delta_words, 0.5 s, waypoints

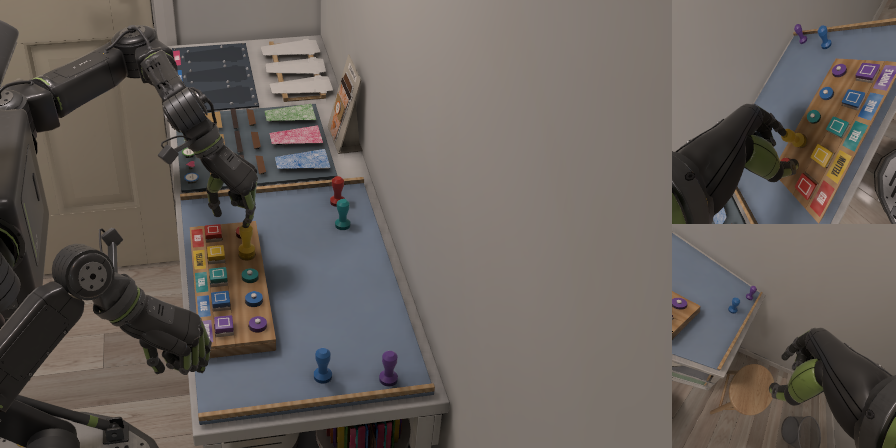R -213 1017 950, 1 100 0, 100 -1 4, 27, tips 15 18 124, 15 76 126, 6 43 74, -10 40 66, -22 39 59. L -183 1117 1426, -8 100 3, -93 -9 35, 27, tips 15 -18 124, 15 -77 126, 6 -43 74, -9 -40 66, -21 -39 60. Base. Camera 2046, 1 62 78, 100 -1 0

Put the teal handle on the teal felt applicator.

R right 2 close 1t500500500i501500500m500500499r500500500l500500500 L right 42 up 4 away 24 ccw 6 close 1t500500500i500501500m500500500r500500500l500500500
